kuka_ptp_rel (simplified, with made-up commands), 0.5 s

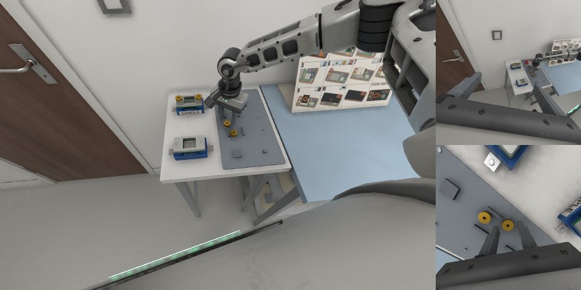R joints 97 31 -124 87 -81 61 -80, 484 -175 897, 0 0 -100, 74 67 0, 39. L joints 39 110 32 118 -45 82 12, 259 258 1410, 71 -40 -58, -55 -83 -10, 110. Torso joints 469. Base. Head -17 56. Camera 108 -21 1330, 53 -17 -83, -30 -95 0

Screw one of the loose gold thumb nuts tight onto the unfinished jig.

R: PTP_REL {A1 -1.69, A2 -0.54, A3 -0.31, A4 -1.03, A5 -0.86, A6 -1.25, A7 0.06}
